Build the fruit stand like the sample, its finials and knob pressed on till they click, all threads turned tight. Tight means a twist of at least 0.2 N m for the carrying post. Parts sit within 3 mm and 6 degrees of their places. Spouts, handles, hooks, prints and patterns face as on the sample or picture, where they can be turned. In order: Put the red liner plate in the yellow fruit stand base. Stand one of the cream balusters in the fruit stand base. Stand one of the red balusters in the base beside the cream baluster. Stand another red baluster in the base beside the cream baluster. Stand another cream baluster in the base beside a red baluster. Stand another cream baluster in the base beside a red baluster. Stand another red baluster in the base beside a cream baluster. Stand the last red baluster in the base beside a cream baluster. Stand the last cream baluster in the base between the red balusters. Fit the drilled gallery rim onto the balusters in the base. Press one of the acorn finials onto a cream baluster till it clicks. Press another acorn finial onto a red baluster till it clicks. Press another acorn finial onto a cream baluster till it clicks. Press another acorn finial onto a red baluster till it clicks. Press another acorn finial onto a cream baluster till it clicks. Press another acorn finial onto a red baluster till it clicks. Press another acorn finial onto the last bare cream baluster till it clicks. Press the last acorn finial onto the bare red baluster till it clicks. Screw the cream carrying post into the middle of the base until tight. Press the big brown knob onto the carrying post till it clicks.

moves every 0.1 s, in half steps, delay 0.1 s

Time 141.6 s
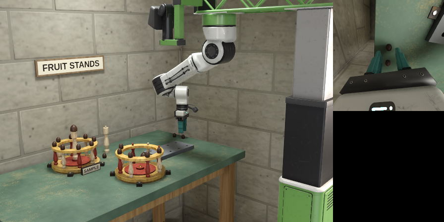C512 R523646780500600500460500408038e497564704

R503542495
R501540498500500500462
R500528500
R500512500
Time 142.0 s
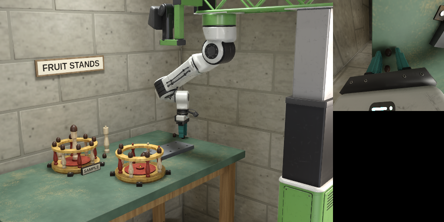C512 R523653779500600500460500408038e500568704

hold
hold
hold
hold
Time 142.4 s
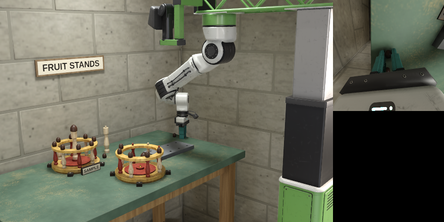C512 R523655779500600500460500408020e501569704

hold
hold
R500484496
R499468487e475484487
R490454463e455480467
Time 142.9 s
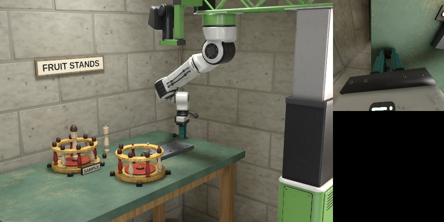C512 R523653778500600500460500408019e500568704

R484450438e441484444
R478450418e435488426
R477456405e437490416
R474460399e441488409
